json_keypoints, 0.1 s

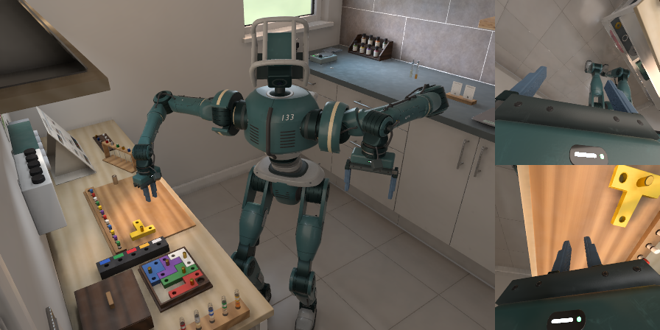R 285 -471 87, 0 0 -100, 99 -17 0, 26. L 345 380 355, 0 0 -100, 0 -100 0, 110. Base. Camera 1339 465 1013, -78 -36 -51, -40 92 -4
{"right": {"points": [284.4, -471.1, 207.1, 262.1, -467.4, 87.1, 307.0, -475.2, 87.2]}, "left": {"points": [344.9, 380.4, 475.3, 344.9, 315.3, 355.3, 344.8, 445.3, 355.3]}, "base": [0.0, 0.0, 0.000]}

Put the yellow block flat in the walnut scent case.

{"right": {"points": [284.7, -470.7, 207.2, 262.2, -467.2, 87.2, 307.1, -475.0, 87.2]}, "left": {"points": [344.7, 380.4, 475.3, 344.8, 315.3, 355.3, 344.7, 445.3, 355.2]}, "base": [0.0, -0.5, 0.001]}
